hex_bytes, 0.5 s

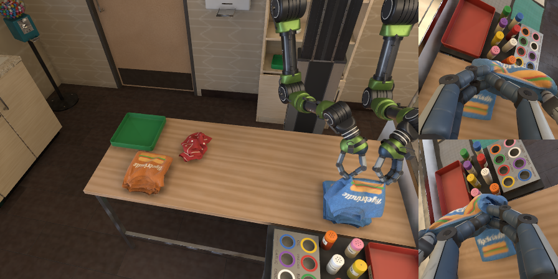R 468 879 611, -10 81 -58, -89 19 42, 0, tips 0 -5 141, 12 6 143, -12 6 144. L 586 879 586, -16 81 -56, -98 -19 0, 0, tips 0 3 141, 12 -6 144, -12 0 142. Base. Camera 1190, -4 73 68, 100 6 0

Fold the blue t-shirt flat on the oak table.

8157A381C800800800FFF8008008008008008008008008008437B881A800800800FFF800800800800800800800800800800800800
